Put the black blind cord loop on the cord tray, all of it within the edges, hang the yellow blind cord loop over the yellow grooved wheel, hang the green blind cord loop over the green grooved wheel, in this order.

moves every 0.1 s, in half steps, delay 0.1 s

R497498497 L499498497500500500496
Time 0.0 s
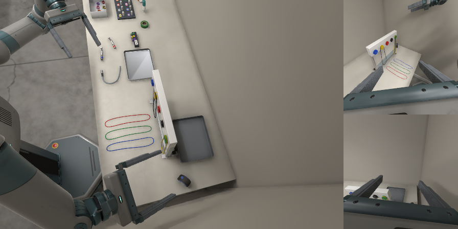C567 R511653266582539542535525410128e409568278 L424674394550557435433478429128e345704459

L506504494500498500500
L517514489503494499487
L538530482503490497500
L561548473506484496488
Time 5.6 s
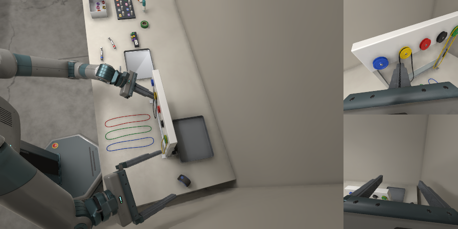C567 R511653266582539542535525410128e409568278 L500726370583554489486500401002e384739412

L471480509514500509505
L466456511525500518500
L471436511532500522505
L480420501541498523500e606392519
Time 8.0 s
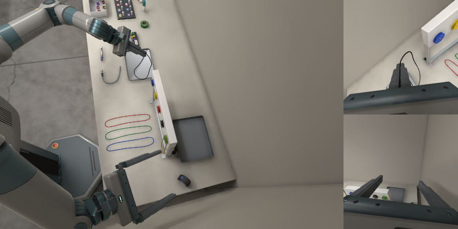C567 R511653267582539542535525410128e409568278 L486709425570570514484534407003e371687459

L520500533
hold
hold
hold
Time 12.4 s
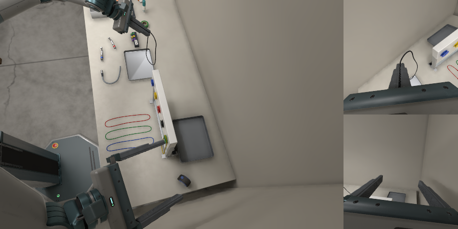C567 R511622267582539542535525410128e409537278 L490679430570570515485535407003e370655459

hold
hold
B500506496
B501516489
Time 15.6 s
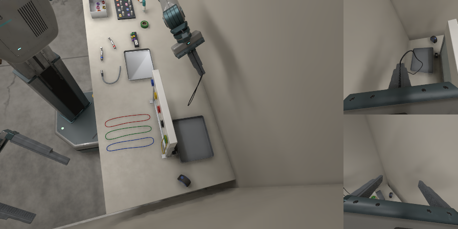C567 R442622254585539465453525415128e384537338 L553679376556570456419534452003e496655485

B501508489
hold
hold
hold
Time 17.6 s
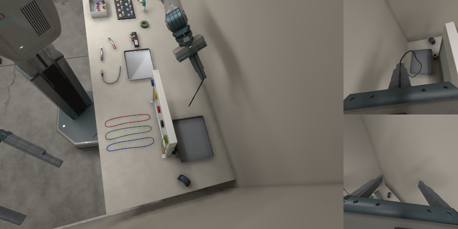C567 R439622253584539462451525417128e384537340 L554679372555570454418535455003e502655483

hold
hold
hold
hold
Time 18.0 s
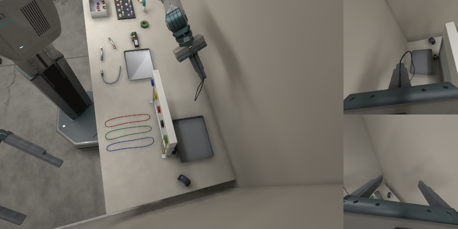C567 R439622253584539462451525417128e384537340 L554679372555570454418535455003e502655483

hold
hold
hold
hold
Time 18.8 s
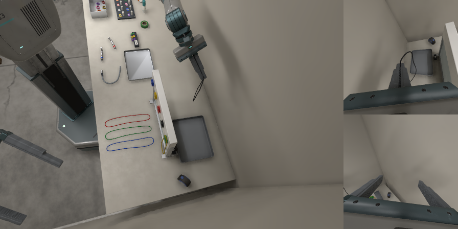C567 R439622253584539462451525417128e384537340 L554679372555570454418535455003e502655483

hold
hold
hold
hold
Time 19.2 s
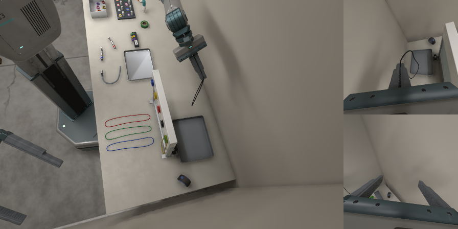C567 R439622253584539462451525417128e384537340 L554679372555570454418535455003e502655483

hold
hold
hold
hold
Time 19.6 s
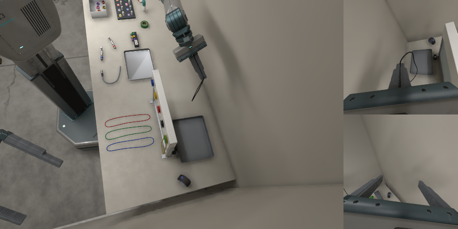C567 R439622253584539462451525417128e384537340 L554679372555570454418535455003e502655483

hold
hold
hold
hold
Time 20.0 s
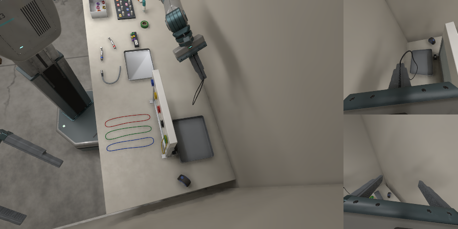C567 R439622253584539462451525417128e384537340 L554679372555570454418535455003e502655483

hold
hold
hold
hold
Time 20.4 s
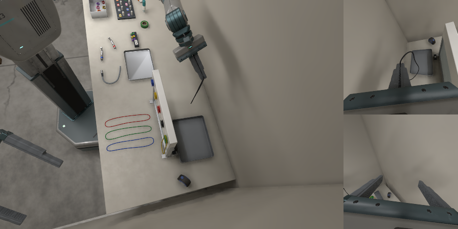C567 R439622253584539462451525417128e384537340 L554679372555570454418535455003e502655483

hold
hold
hold
hold
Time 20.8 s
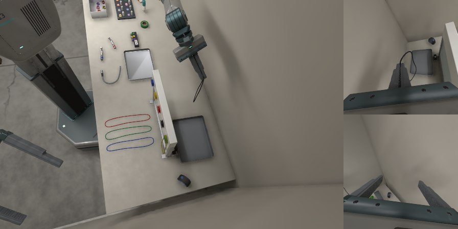C567 R439622253584539462451525417128e384537340 L554679372555570454418535455003e502655483

hold
hold
hold
hold
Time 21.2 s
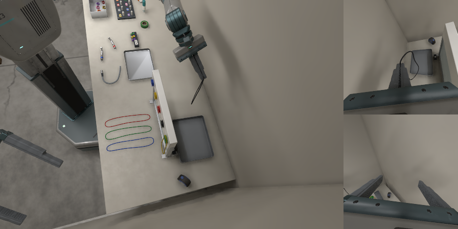C567 R439622253584539462451525417128e384537340 L554679372555570454418535455003e502655483

hold
hold
hold
hold
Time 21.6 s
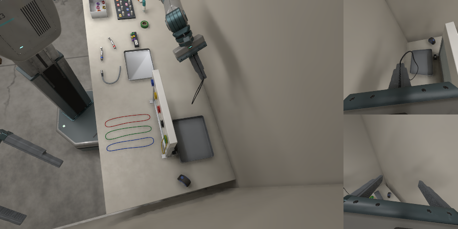C567 R439622253584539462451525417128e384537340 L554679372555570454418535455003e502655483

hold
hold
hold
hold
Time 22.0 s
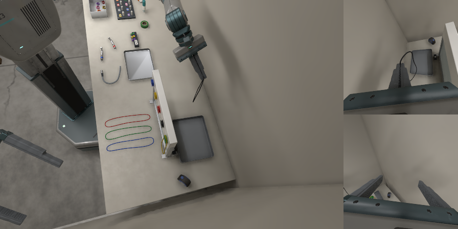C567 R439622253584539462451525417128e384537340 L554679372555570454418535455003e502655483

hold
hold
hold
hold
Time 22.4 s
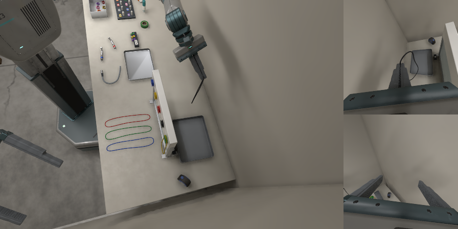C567 R439622253584539462451525417128e384537340 L554679372555570454418535455003e502655483

hold
hold
hold
L499504485501504498500
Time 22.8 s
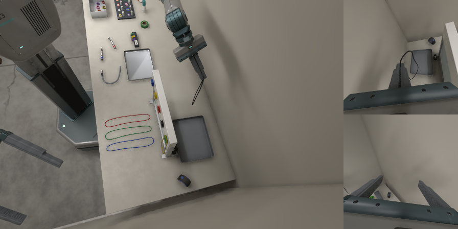C567 R439622253584539462451525417128e384537340 L554679372555570454418535455003e502655483

L500512470503508497500
L503520456503514497500
L504524448504516495500
L506528443504518495500
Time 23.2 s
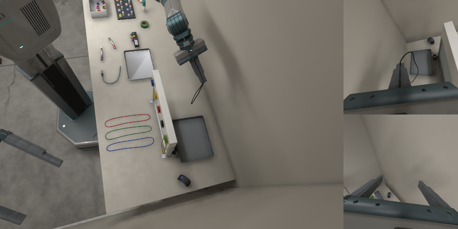C567 R439622253584539462451525417128e384537340 L555681367553570453416536459003e503656480

L506532436505520493500
L510540421505526491500
L510550402508532490500
L514560386508538490500
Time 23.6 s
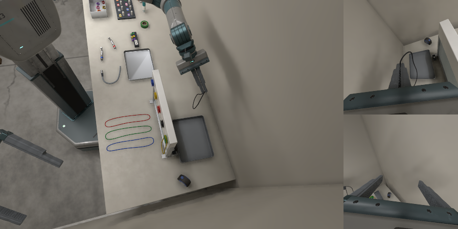C567 R439622253584539462451525417128e384537340 L557687357550570448413540470003e503659473

L515564376509540488500
L517566372509542488500
L515566371509542488500
L515564376509540488500
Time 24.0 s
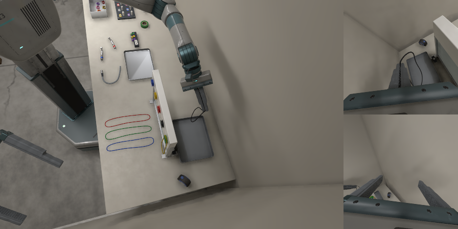C567 R439622253584539462451525417128e385537340 L559697337541570442411546492003e504662459

L513562381509538488500
L514556392509534488500
L511548404508532490500
L508540420505526491500
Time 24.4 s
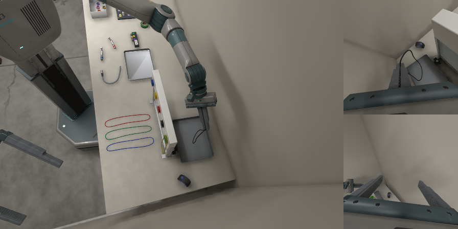C567 R439622253584539462451525417128e384537340 L562708319532571438415550513003e503663440

R497498501 L506532436505522493500
L504524455503516492500
L503514469
L500508483501506496500
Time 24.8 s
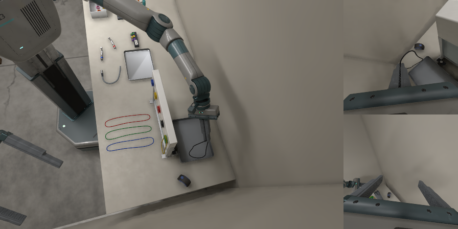C567 R439622253584539462451525417128e384537341 L564713308527572436419553524003e501663426

hold
hold
hold
hold
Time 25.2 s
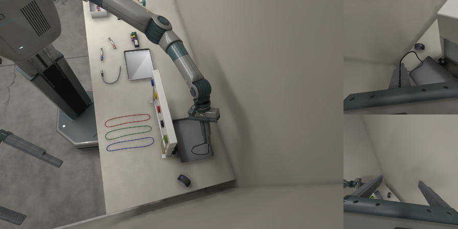C567 R439622253584539462451525417128e384537341 L564714307527572436420554526003e500663423

hold
hold
L497496503
hold
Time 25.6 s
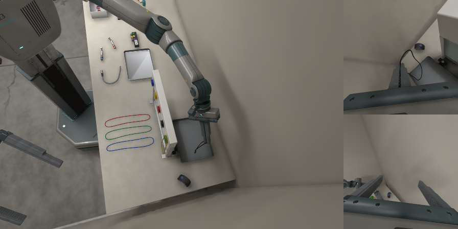C567 R439622253584539462451525417128e384537340 L564714307527572436420554526003e500663422

hold
hold
hold
hold
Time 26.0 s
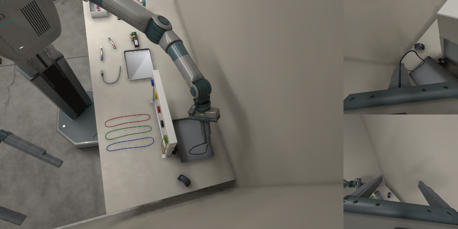C567 R439622253584539462451525417128e384537340 L564714307527572436420554526003e500663423

hold
hold
hold
hold
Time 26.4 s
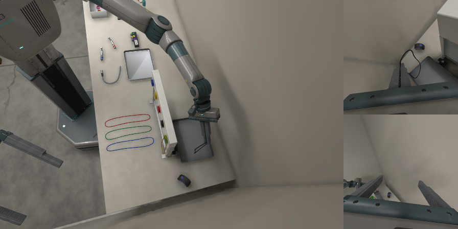C567 R439622253584539462451525417128e384537340 L564714307527572436420554526003e500663423

hold
hold
hold
hold
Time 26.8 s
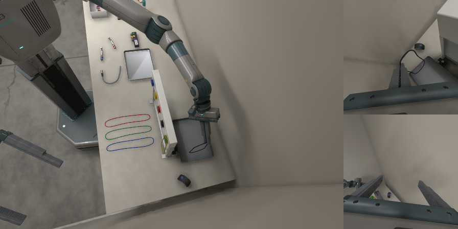C567 R439622253584539462451525417128e384537340 L564714307527572436420554526003e500663423

hold
hold
hold
hold
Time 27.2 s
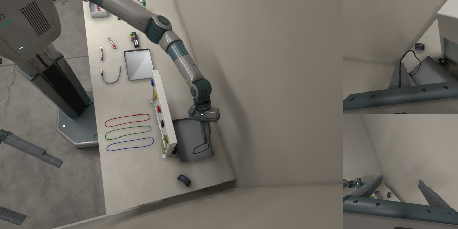C567 R439622253584539462451525417128e384537340 L564714307527572436420554526003e500663423

hold
hold
hold
hold
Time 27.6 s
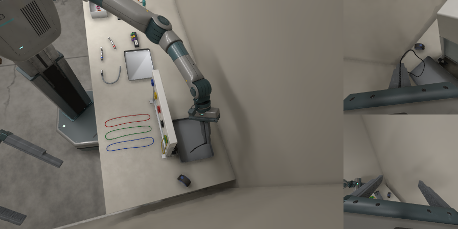C567 R439622253584539462451525417128e384537340 L564714307527572436420554526003e500663423

hold
hold
hold
hold
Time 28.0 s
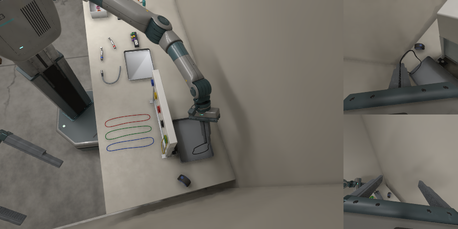C567 R439622253584539462451525417128e384537340 L564714307527572436420554526003e500663423

hold
hold
hold
hold
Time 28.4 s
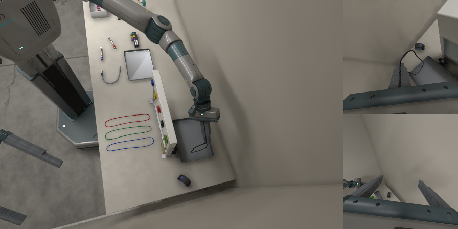C567 R439622253584539462451525417128e384537340 L564714307527572436420554526003e500663423

hold
hold
hold
hold
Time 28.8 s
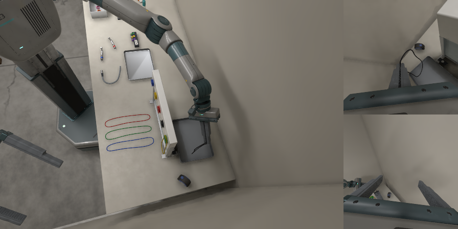C567 R439622253584539462451525417128e384537340 L564714307527572436420554526003e500663423

hold
hold
hold
hold
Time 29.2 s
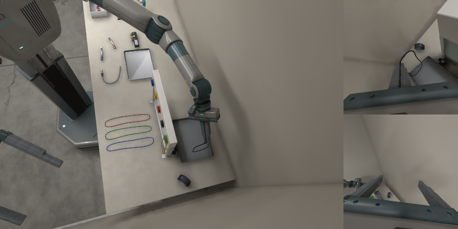C567 R439622253584539462451525417128e384537340 L564714307527572436420554526003e500663423

L496512501
L498530499
L498558499
L499578502500498500500
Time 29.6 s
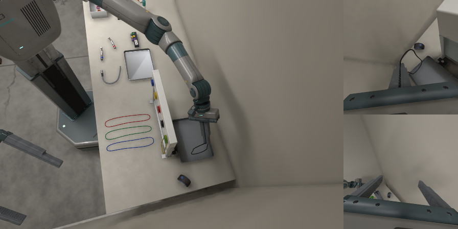C567 R439622253584539462451525417128e384537340 L564717307527572436420553526003e499663422

L496590522
L493594549
L492590576500500500500
L489586594500502500500
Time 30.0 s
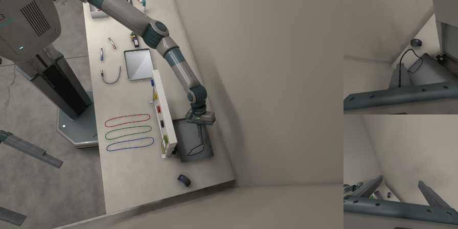C567 R439622253584539462451525417128e384537340 L564731310527572436419553526003e497670422

L489584602503506503500
L489584602505508504500
L489586600508510503500
L490588598509512503500
